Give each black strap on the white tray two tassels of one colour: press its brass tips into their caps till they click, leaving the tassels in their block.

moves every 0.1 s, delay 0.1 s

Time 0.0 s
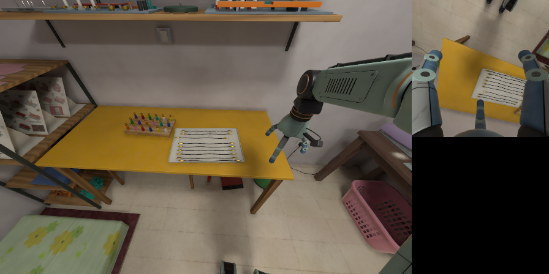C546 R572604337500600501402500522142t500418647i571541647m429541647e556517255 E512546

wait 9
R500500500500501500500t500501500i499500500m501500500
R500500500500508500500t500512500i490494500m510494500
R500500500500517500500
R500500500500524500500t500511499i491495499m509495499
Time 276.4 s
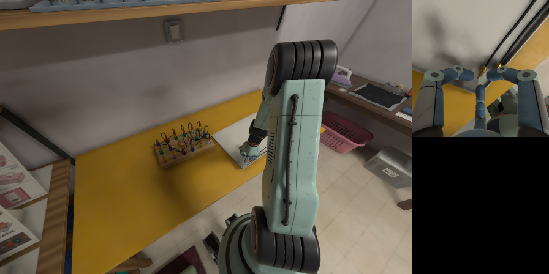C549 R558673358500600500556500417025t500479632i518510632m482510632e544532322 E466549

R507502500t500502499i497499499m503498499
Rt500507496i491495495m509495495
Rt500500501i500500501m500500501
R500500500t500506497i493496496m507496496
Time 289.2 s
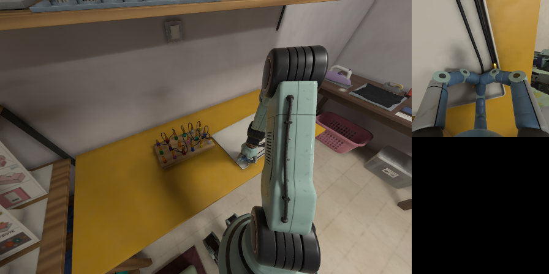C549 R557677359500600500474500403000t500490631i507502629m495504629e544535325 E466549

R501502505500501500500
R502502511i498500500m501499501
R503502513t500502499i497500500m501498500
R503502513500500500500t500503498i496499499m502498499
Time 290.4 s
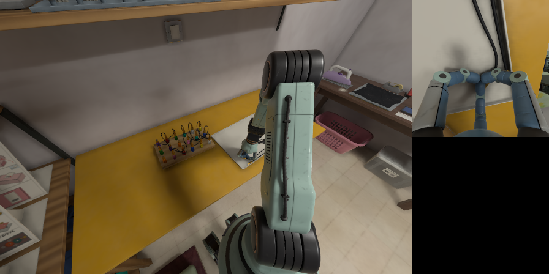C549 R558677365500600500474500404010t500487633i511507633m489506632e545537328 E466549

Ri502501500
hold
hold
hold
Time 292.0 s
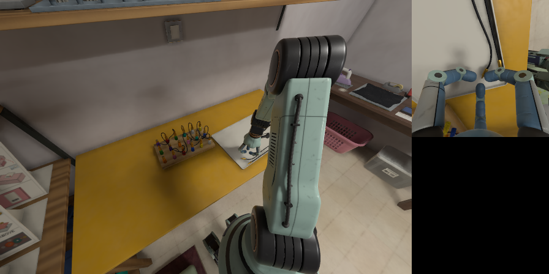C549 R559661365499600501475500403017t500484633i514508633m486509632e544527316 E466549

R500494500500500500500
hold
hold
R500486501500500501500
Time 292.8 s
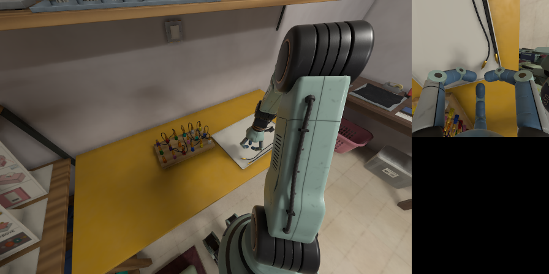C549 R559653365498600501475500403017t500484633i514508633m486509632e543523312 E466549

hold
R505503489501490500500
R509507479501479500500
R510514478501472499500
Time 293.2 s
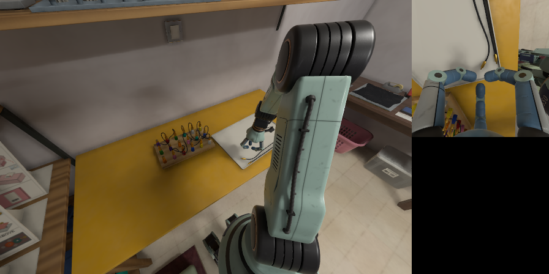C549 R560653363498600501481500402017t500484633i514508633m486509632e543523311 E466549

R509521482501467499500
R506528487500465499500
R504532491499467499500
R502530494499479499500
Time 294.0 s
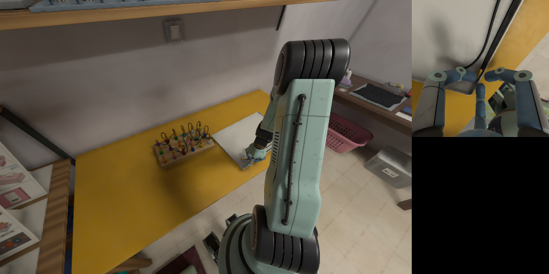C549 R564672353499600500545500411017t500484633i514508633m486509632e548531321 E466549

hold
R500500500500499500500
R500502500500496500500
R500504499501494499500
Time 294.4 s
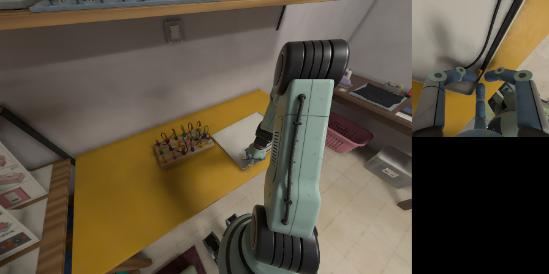C549 R564673354499600500546500411017t500484633i514508633m486509632e548531321 E466549

R500505499501495499500
R500506500500498500500
R500506500
R501505500
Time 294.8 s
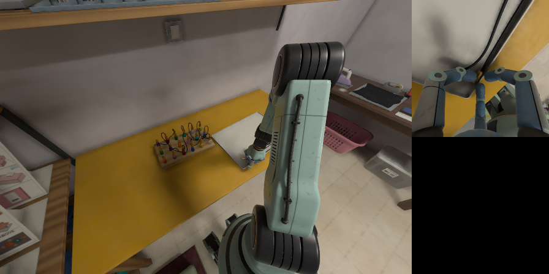C549 R564675353500600500551500414017t500484633i514508633m486509632e548533323 E466549

R500505500
R500500500m500500501
hold
hold
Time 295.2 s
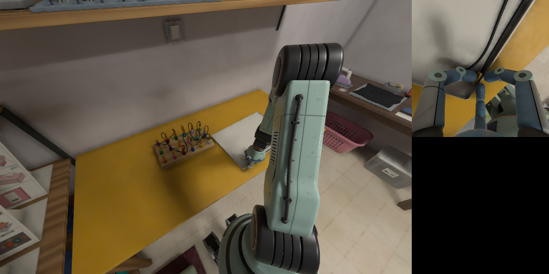C549 R564676353500600500551500414017t500484633i514508632m486508632e548533323 E466549

R500500500
hold
hold
Rt500501500i499499500m501499500
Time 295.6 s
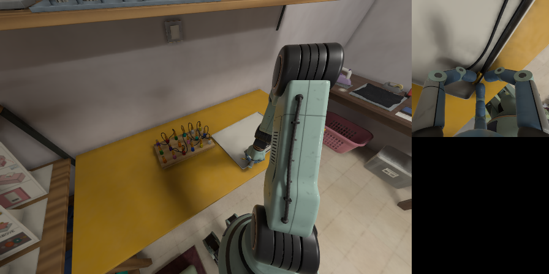C549 R564676353500600500551500414017t500484633i514508632m486508633e548533323 E466549

Rt500505500i496498500m504497500
Rt500505500
Rt500505500i496498500m504498500
Rt500505500i496497500m504498500
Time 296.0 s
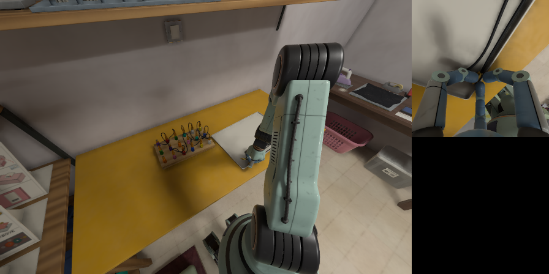C549 R564676353500600500551500414008t500489633i510506632m490506632e548533323 E466549

Rt500505500i496497500m504498500
Rt500505500i496497500m504498500
Rt500504500i496498500m504498500
R500501500t500501499i499499499m501499499
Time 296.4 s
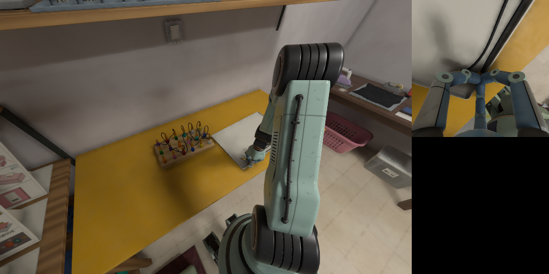C549 R564675353500600500551500414000t500493633i507504633m493504633e548533323 E466549

R500502500t500503498i496498498m504498498
Rt500504497m504498497
Ri496498498
hold
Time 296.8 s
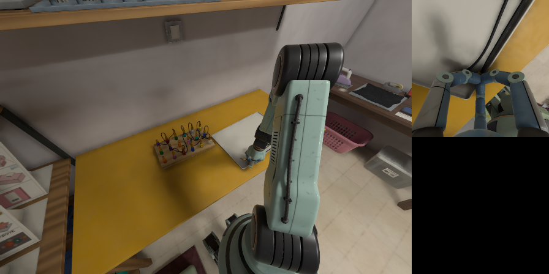C549 R564676353500600500551500414000t500493633i507504633m493504633e548533323 E466549

Rt500503498
hold
hold
R492501502
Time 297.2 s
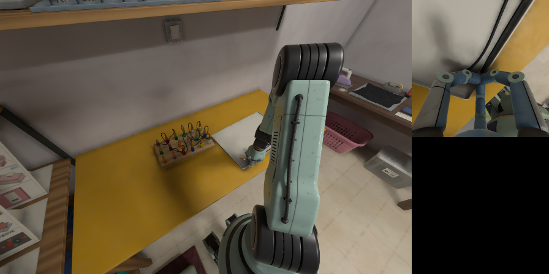C549 R564676353500600500551500414000t500493633i507504633m493504633e548533323 E466549

R486500503
R484500503
R484500502
R485500502
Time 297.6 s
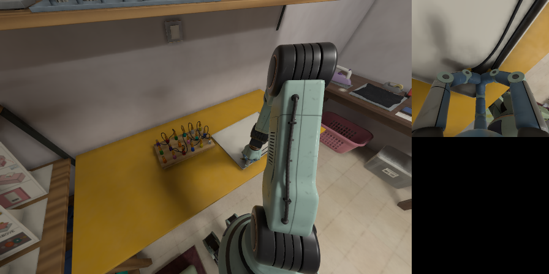C549 R558676355500600500551500414000t500493633i507504633m493504633e545533323 E466549

R485500503
R485500503i497498498
R485500502
R491500501
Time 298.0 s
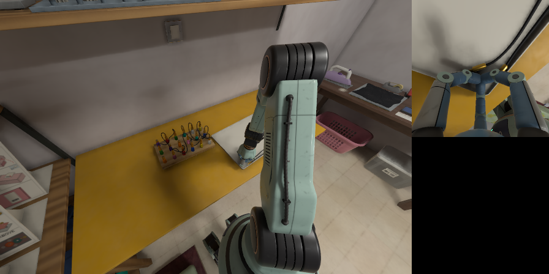C549 R551676356500600500551500414000t500493633i507504633m493504633e541533323 E466549

hold
Rt500502498i497499498
hold
hold
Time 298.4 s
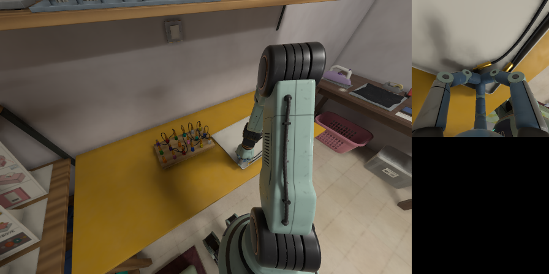C549 R550676356500600500551500414000t500493633i507504633m493504633e540533323 E466549

Rt500499499i500500499m501499499
Rt500494499i504503499m496502499
Rt500490500i507505500m493504500
Ri507504500
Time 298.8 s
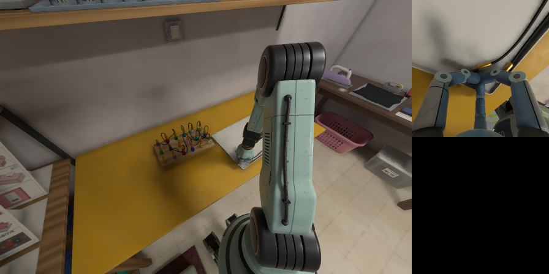C549 R550676356500600500551500414004t500490632i509505632m492505632e540533323 E466549

hold
Rt500499500
hold
Rm499500500
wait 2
R500491500
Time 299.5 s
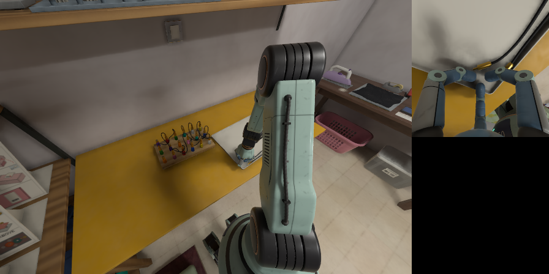C549 R550676356500600500551500414018t500483633i515509632m486508633e540533323 E466549

R500484500
R500488500
hold
hold
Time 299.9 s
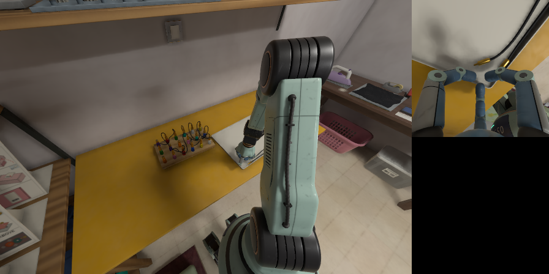C549 R550671356500600500551500414018t500483633i515509632m486508633e540530320 E466549

hold
R500490500
R501479500500502500500
R503473502502511500500
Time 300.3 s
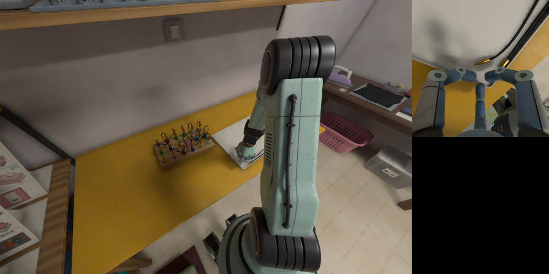C549 R550668356500600500551500414018t500483633i515509632m486508633e540527317 E466549

R506474504504521500500
R509487506503528500500
R510504507500532500500
R508518506497532501500
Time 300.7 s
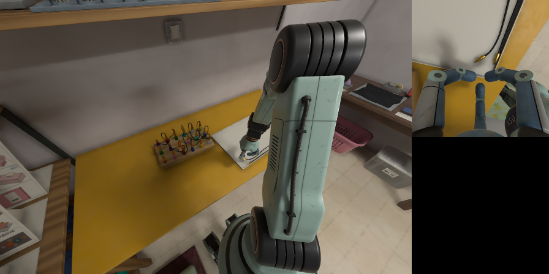C549 R553660358500600504519504402018t500483633i515509632m486508633e541524313 E466549

R504525504496527501500
R502525501497516500500
R500521500
R500512500
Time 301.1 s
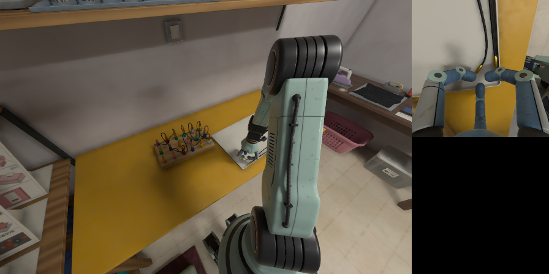C549 R555671359500600499486499401018t500483633i515509632m486508633e543532322 E466549

R500504500
hold
hold
R500493500
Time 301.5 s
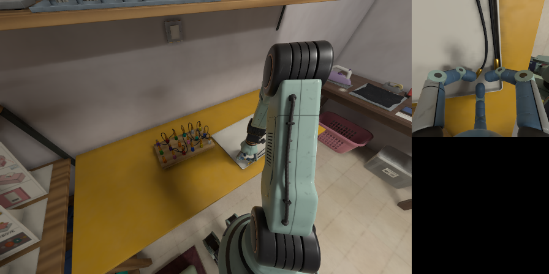C549 R555673359500600500487500401018t500483633i515509632m486508633e543532323 E466549

R500487500
R500491500
hold
R500500500
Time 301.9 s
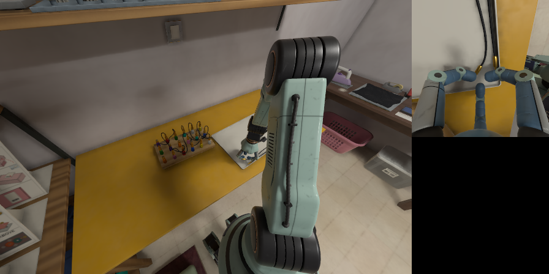C549 R555669359500600500487500401018t500483633i515509632m486508633e542530320 E466549

hold
Rt500504503i497498501m504498501
hold
Rt500505503i497498501
Rt500506500i497498501m504498501
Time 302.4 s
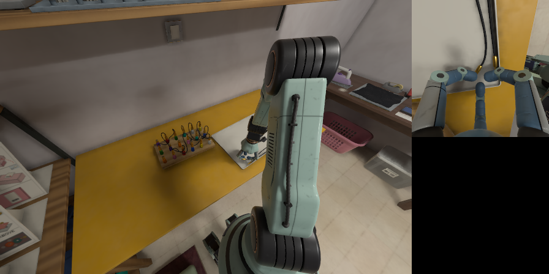C549 R555669359500600500487500401012t500487636i513507633m488507634e542530320 E466549

Rt500505500i496498501
Rm504498501
Rt500501501i496498501m504498501
Rt500500501i496498500
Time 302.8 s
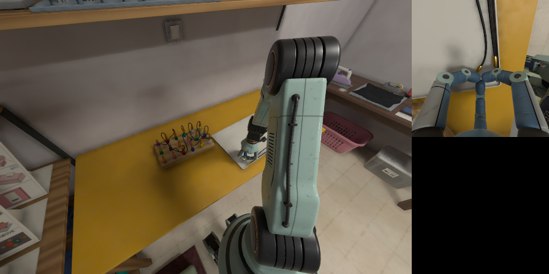C549 R555669359500600500487500401003t500492636i509505634m492505635e542530320 E466549

Ri497498500m501499501
Rt500500501i498499501m500500502
Ri499499502
Ri500500502m500500502
Ri501500502m499501502
Ri501501502m501500501
Ri501501502m493504504
Ri501501502m492504504
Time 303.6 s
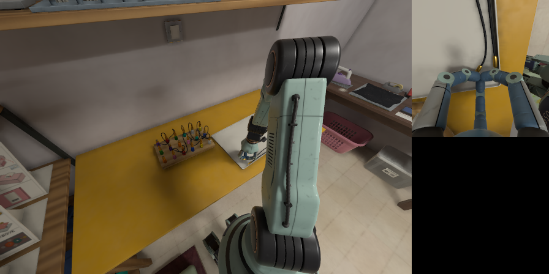C549 R555669359500600500487500401003t500491638i508505639m492505639e542530320 E466549

Ri501501502m492504504
Rt500499501i502501502m492505503
Rt500498502i502501502m492505503
Rt500497503i502501502m492505503
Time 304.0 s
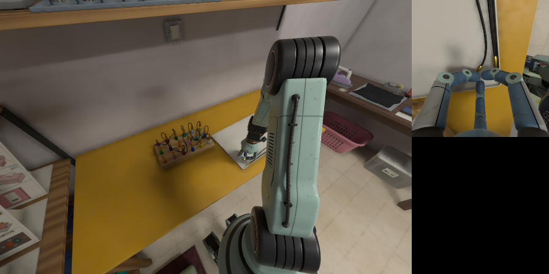C549 R555669359500600500487500401011t500491638i510506641m482510644e542530320 E466549

Rt500497504i502501502m492504502
Rt500497504i502501502m493504501
Rt500496504i502501502m494504501
Rt500496504i502501502m494504501
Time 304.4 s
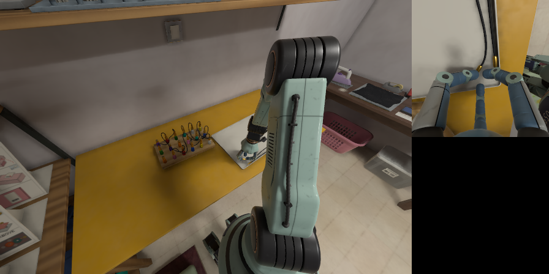C549 R555669359500600500487500401023t500487643i512507644m473515647e542530320 E466549

Rt500496503i502501502m494504501
Ri502501502m494503500
Rm494503500
R503500502500495498500m495503500
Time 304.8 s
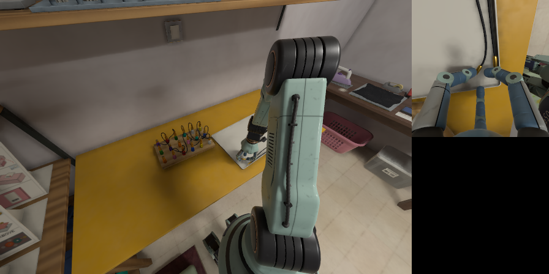C549 R555669359500600500487500401032t500483646i514508646m467519648e542530320 E466549

R506500503500489496500m494503499
R507500503501487496500m495503499
R507500504501487496500m495503499
R507501503500487495500
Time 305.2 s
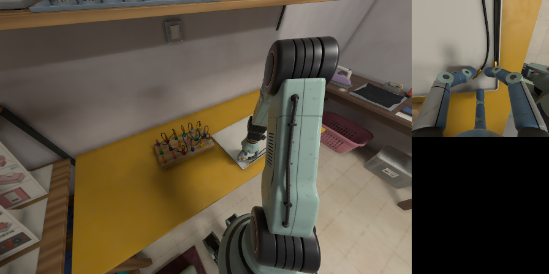C549 R557669360504600500500500400037t500483647i515509647m461522647e542530320 E466549

R507501503500487495500m498501500
R507500504500487496500
R507500503501487496500
R507500503501487495500
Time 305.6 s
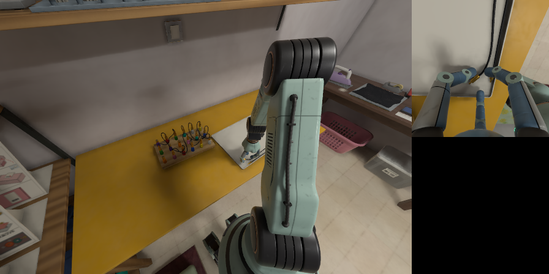C549 R561669362511599502522500403040t500483647i515509647m458524646e542531321 E466549

R507500503500488495500
R504503502500492497500
R502507501
R500507500
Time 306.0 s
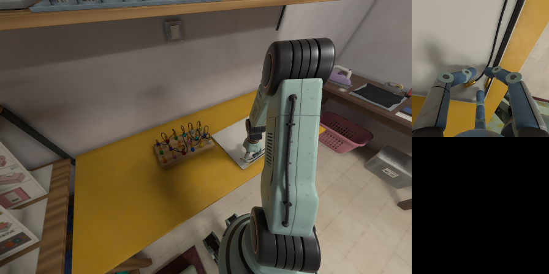C549 R563670363516599505536499407040t500483647i515509647m458524647e541531321 E466549

R500505500
hold
hold
hold
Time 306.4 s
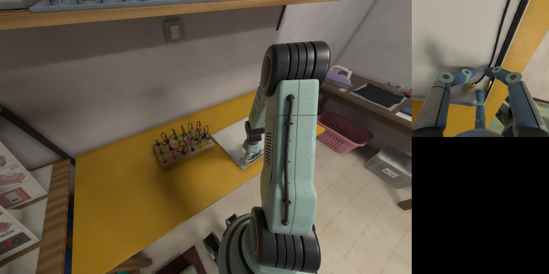C549 R563672363516599505536499407040t500483647i515509647m458524647e542532323 E466549

R500501500
R500502500
R500503500
R500503500
R500500500
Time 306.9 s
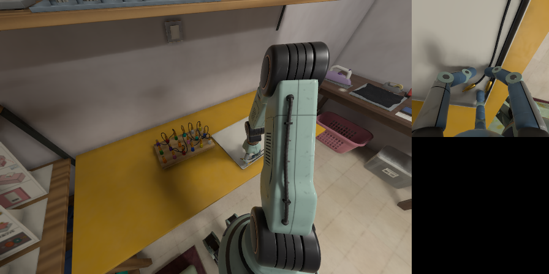C549 R563673363516599505536499407039t500483647i515509647m458524646e542533324 E466549

Rm499501501
hold
hold
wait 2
R501500505
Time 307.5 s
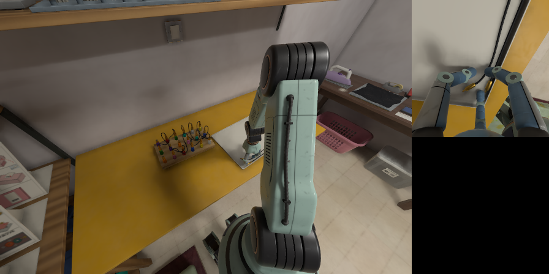C549 R563672363516599505536499407040t500483647i515509647m458524647e542533323 E466549

R501500510501500499500m499501500
R500501513m499500500
R498501514m500498500
R496501515m500497500
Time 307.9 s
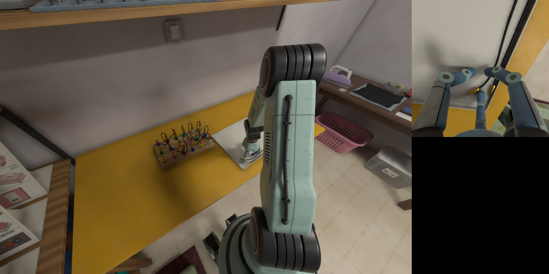C549 R563672368517598505536499407041t500483647i515509647m457526647e541534325 E466549

R495501515m501495500
R494501515m501494500
R494501515
R494501514m501498500
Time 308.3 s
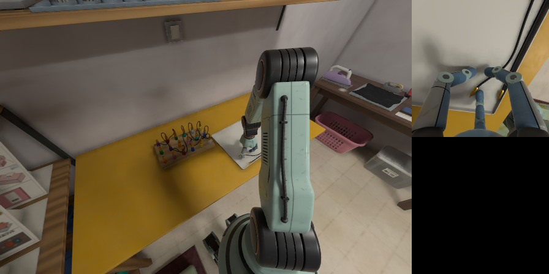C549 R561672374517598505536499407039t500483647i515509647m458522646e541536327 E466549

R494501513m500501500
R495500512m499505501
R496500509m498507501
R498497504m497508500
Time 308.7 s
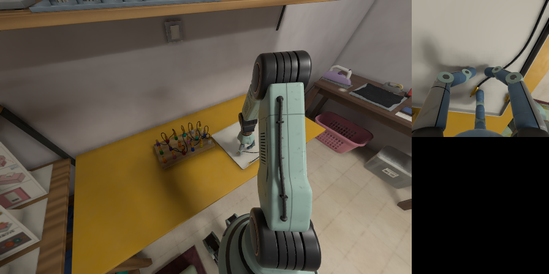C549 R559672379517598505536499407039t500483647i515509647m459526647e539538329 E466549

R501494499m495505500
R505490490m498499500
R509488481m500496500
R514491472m502495500
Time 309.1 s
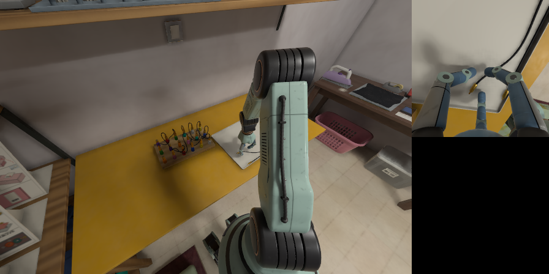C549 R560669377517598506536499407043t500483647i515509647m455529647e539536326 E466549

R517496467
R516501469
R513503475
R509504484
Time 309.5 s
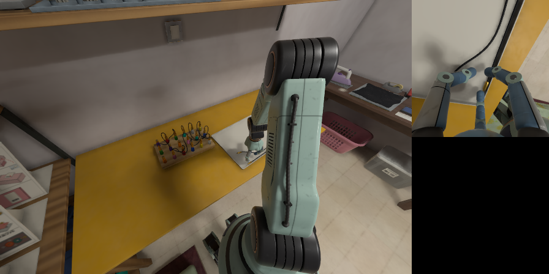C549 R567668362517598506536499407040t500483647i515509647m457525647e543530320 E466549

R505504492
hold
R500501499
hold
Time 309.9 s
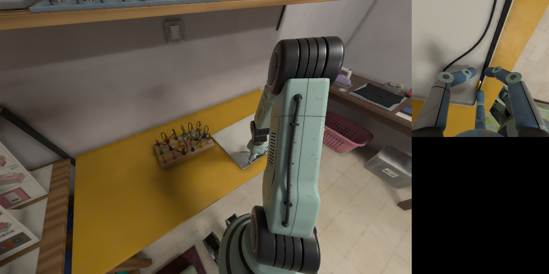C549 R568669360517598506536499407040t500483647i515509647m457525647e544530320 E466549

hold
hold
hold
R501499501
